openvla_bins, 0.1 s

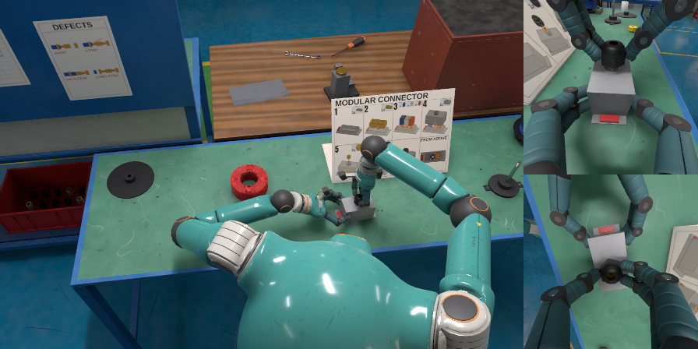R 314 74 1379, 2 63 78, -8 -78 63, 25, tips 0 -22 145, 12 20 146, -12 20 146. L 269 115 1416, 88 14 46, 20 76 -62, 49, tips 0 33 145, 12 -33 146, -12 -33 146. Base. Camera 1221, -2 -63 -78

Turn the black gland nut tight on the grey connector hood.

128 128 128 129 152 158 20 128 129 128 128 127 128 128 127 128 128 128 128 128 128 128 70 128 128 128 128 128 128 128 128 128 128 128 128
